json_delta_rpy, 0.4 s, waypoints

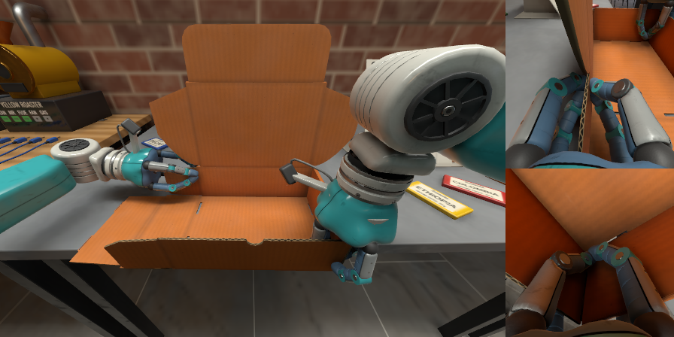R 303 -114 805, -2 4 -100, 14 -99 -5, 3, tips 0 1 120, 6 0 122, 0 17 119, -16 0 119. L 457 126 842, 1 -99 -16, -70 -13 71, 1, tips 0 5 122, 8 0 123, 0 -9 122, -6 0 122. Base. Head 0 33. Camera 165 0 1045, 84 0 -54, 0 -100 0

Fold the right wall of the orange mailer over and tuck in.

{"right": {"position": {"x": -0.2, "y": -1.0, "z": -2.2}, "rotation": {"roll": 0.1, "pitch": -0.2, "yaw": 0.1}, "grip": 0.00, "thumb": {"thumb_x": 1.0, "thumb_y": 22.0, "thumb_z": -19.0}, "index": {"index_x": -40.0, "index_y": -2.0, "index_z": -46.0}, "middle": {"middle_x": 4.0, "middle_y": -25.0, "middle_z": -15.1}, "ring": {"ring_x": 19.0, "ring_y": -1.0, "ring_z": -11.0}}, "left": {"position": {"x": 0.0, "y": 21.3, "z": 2.0}, "rotation": {"roll": 0.1, "pitch": -0.5, "yaw": 0.9}, "grip": 0.06, "thumb": {"thumb_x": 0.0, "thumb_y": 4.2, "thumb_z": -0.1}, "index": {"index_x": 4.7, "index_y": 0.0, "index_z": 0.0}, "middle": {"middle_x": 0.0, "middle_y": -3.9, "middle_z": 0.4}, "ring": {"ring_x": -4.9, "ring_y": 0.0, "ring_z": -0.1}}, "base": {"forward": 0.2, "left": 0.0, "turn_left": 0.0}, "head": {"pan": -0.1, "tilt": 0.0}}
